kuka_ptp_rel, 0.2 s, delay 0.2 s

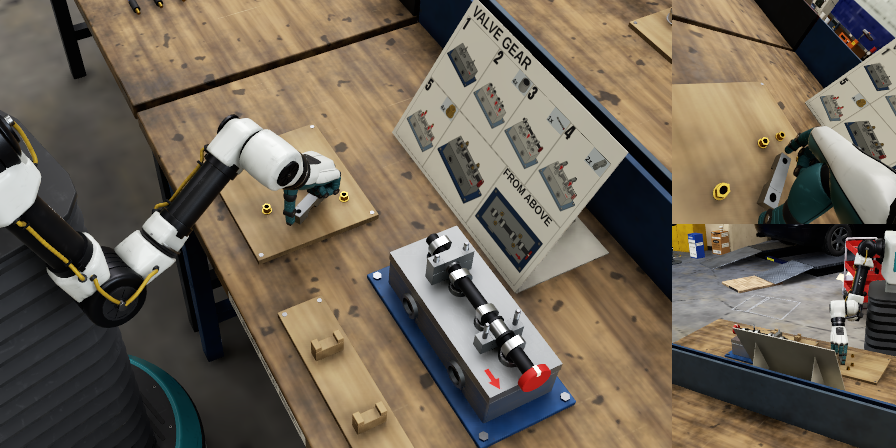R joints 12 8 108 16 -83 -10, 489 -244 25, 0 0 -100, 97 25 0, 57, tips 16 -2 125, 15 96 125, 6 44 74, -10 40 66, -21 39 60. Torso joints 401. Base. Camera -161 -1059 1197, 43 48 -76, 75 -66 0

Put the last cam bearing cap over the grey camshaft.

PTP_REL {A1 0.01, A2 -0.07, A3 -0.06, A4 -0.06, A5 0.04, A6 -0.04}
GRIP(52.8)
SET_thumb({thumb_x -0.1, thumb_y 4.1, thumb_z 0.1})
SET_index({index_x 0.0, index_y -5.7, index_z 0.0})
